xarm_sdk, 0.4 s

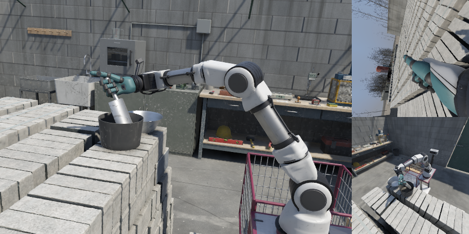R 307 -808 1335, 97 2 22, 12 -90 -41, 0, tips 70 93 80, 22 42 63, 6 40 54, -12 41 47. Camera 1179 -399 1481, -95 -17 -26, -20 98 7
arm.set_servo_cartesian([306.5, -808.4, 1334.8, -61.9, -62.0, -113.8])
arm.set_gripper_position(0)
arm.move_thumb(69.7, 92.6, 79.5)
arm.move_index(22.1, 41.5, 63.0)
arm.move_middle(5.6, 39.6, 53.7)
arm.move_ring(-12.0, 40.9, 47.4)

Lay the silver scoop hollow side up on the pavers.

arm.set_servo_cartesian([311.0, -785.0, 1327.6, -57.8, -71.1, -117.4])
arm.move_thumb(64.0, 95.9, 79.3)
arm.move_index(22.2, 42.9, 59.5)
arm.move_middle(5.4, 42.6, 53.8)
arm.move_ring(-12.4, 43.0, 46.8)
